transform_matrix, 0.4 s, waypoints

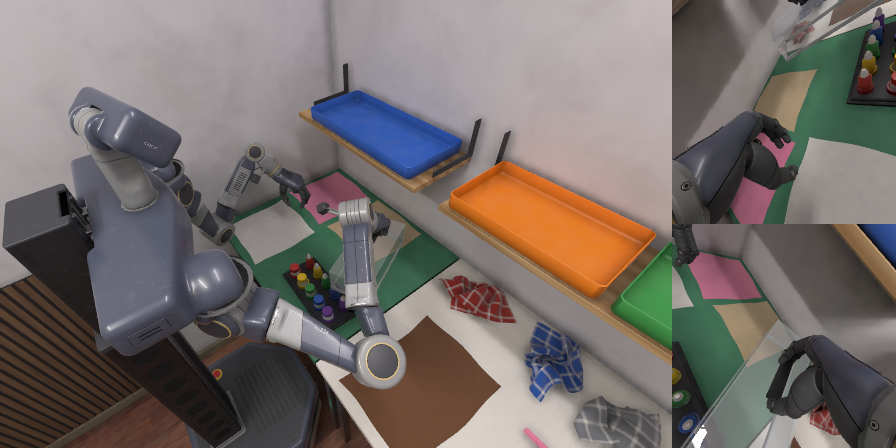R 494 -119 204, 0 0 -100, 86 50 0, 58, tips 15 10 125, 23 78 125, 5 89 126, -10 43 56, -22 42 51. L 449 249 122, 0 -1 -100, -74 67 0, 34, tips 15 -22 124, 24 -71 126, 6 -71 125, -10 -40 66, -22 -39 59. Base. Camera 80 -634 915, 37 62 -69, 82 -56 -6
right matrix: -0.504 0.864 0.003 0.494 0.864 0.504 -0.001 -0.119 -0.002 0.002 -1.000 0.204; gripper: 0.058; thumb: 0.015 0.010 0.125; index: 0.023 0.078 0.125; middle: 0.005 0.089 0.126; ring: -0.010 0.043 0.056; little: -0.022 0.042 0.051
left matrix: -0.673 -0.740 -0.001 0.449 -0.740 0.673 -0.006 0.249 0.005 -0.003 -1.000 0.122; gripper: 0.034; thumb: 0.015 -0.022 0.124; index: 0.024 -0.071 0.126; middle: 0.006 -0.071 0.125; ring: -0.010 -0.040 0.066; little: -0.022 -0.039 0.059
base: 0.000 0.000 0.000

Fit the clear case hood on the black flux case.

right matrix: -0.847 0.532 -0.003 0.425 0.532 0.847 0.003 -0.090 0.004 0.001 -1.000 0.205; gripper: 0.043; thumb: 0.015 0.034 0.121; index: 0.021 0.074 0.125; middle: 0.007 0.070 0.122; little: -0.022 0.042 0.050
left matrix: -0.673 -0.740 0.000 0.449 -0.740 0.673 -0.006 0.249 0.005 -0.004 -1.000 0.122; gripper: 0.033; little: -0.021 -0.039 0.059
